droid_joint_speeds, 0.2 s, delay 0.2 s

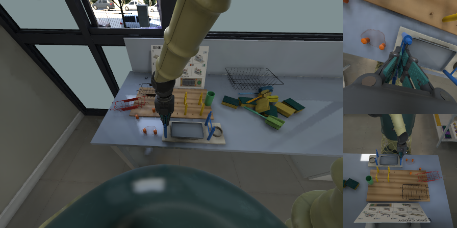R joints 159 -11 38 126 -10 -31 41, 472 98 111, 0 0 -100, 12 -99 0, 5. Torso joints 479. Camera 127 13 574, 64 11 -76, 16 -99 0

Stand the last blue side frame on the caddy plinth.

[-0.09, 0.01, 0.01, 0.00, -0.16, 0.05, 0.15, 1.00, 0.003]
